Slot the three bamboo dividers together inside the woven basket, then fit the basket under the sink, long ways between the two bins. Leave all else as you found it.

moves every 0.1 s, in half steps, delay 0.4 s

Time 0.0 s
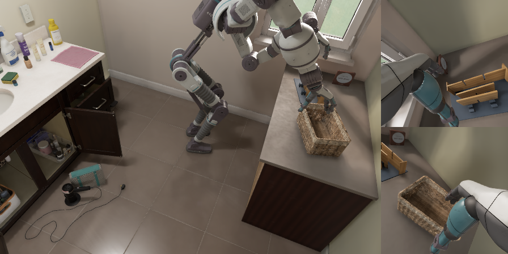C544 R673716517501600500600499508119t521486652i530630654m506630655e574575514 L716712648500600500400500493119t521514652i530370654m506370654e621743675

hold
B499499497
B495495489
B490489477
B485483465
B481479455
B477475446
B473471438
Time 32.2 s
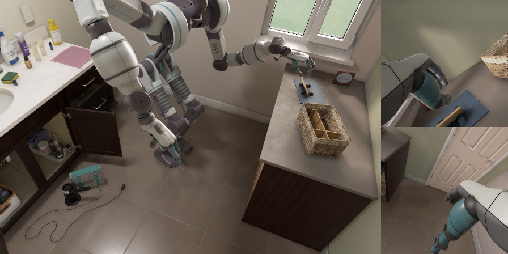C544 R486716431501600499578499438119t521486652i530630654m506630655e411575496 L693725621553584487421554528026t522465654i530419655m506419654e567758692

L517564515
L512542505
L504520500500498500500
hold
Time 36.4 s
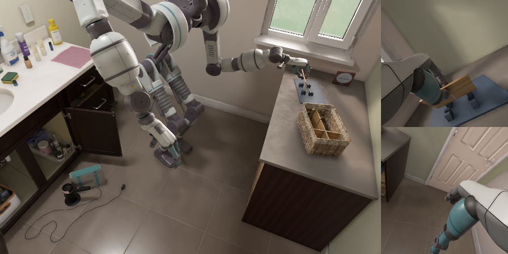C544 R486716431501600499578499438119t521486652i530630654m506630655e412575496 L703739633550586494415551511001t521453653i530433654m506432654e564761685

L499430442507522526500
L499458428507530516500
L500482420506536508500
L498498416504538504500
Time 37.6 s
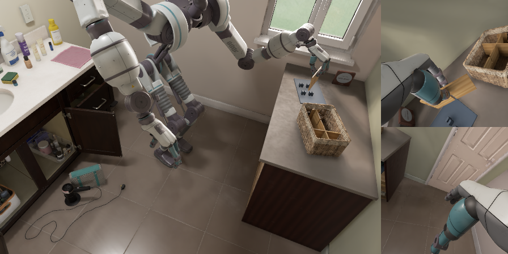C544 R486716431500600499578499438119t521486652i530630654m506630655e412575496 L701713593514599495425514565001t521453653i530433654m506431654e615738673

L498500414502536502500
L498500414504536504500
L498500414504536504500
L498500414504536504500
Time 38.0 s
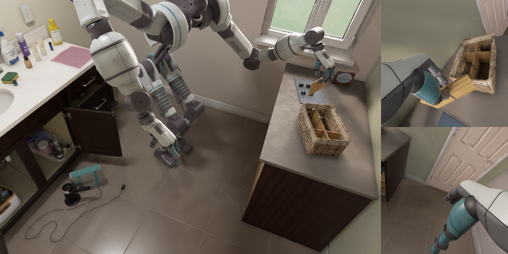C544 R486716431500600499578499438119t521486652i530630654m506630655e412575496 L700713575510599495445510583001t521453653i530433654m506431654e622733662

L498500416504536504500
L496498416504536504500
L496500416504536504500
L498500422504532504500t502487496
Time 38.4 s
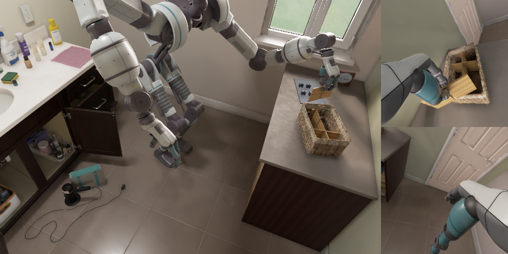C544 R486716431500600499578499438119t521486652i530630654m506630655e412575496 L700713557506600496469505595001t521453653i530433654m506431654e629725650

L497502432504528504500
L498506452502520502500
L499512472500512500500
hold
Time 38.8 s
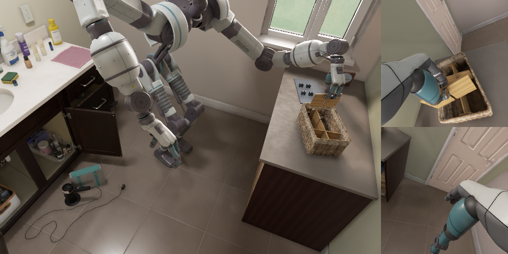C544 R486716431500600499578499438119t521486652i530630654m506630655e412575496 L699713541502600499492501600001t521453653i530433654m506431654e633718639

L500502498
hold
hold
L500502502496500500500
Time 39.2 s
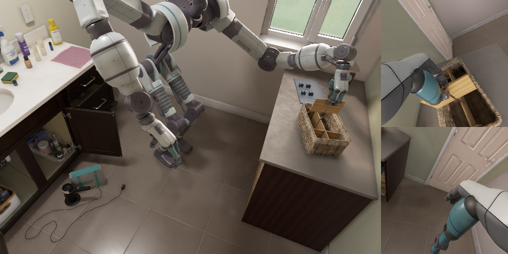C544 R486716431500600499578499438119t521486652i530630654m506630655e412575496 L698715532500600500505500600001t522453653i530433654m506432654e636712629

L500510502492498500500
L500530502
L498548502496498500500e480532507
L500554500
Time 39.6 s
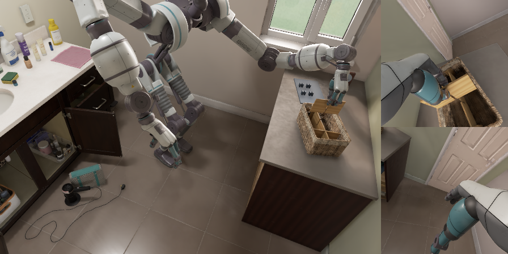C544 R486716431501600499578499438119t521486652i530630654m506630655e412575496 L698715532501600500505500600001t522453653i530433654m506432654e635712629

L500548500
L500540500
L500538500
L500538502
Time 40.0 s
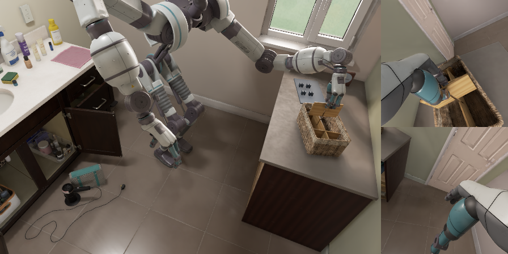C544 R486716431501600499578499438119t521486652i530630654m506630655e412575497 L698724533500600495504504600001t522453653i530433654m506432654e632719632

L500540502
L500540500
L500540500
L500534500
